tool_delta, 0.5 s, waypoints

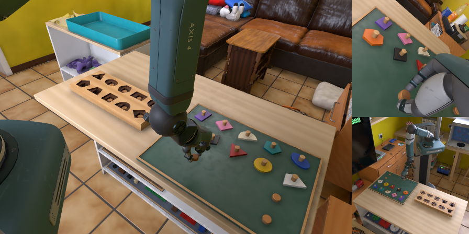R 77 492 418, 0 100 -1, 78 1 62, 8, tips 15 31 124, 15 65 125, 7 44 71. Base. Camera 559, 3 64 77, 100 -5 0

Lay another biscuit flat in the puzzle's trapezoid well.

R697472499500501447497t500503500i500497500m500500500 B500500500
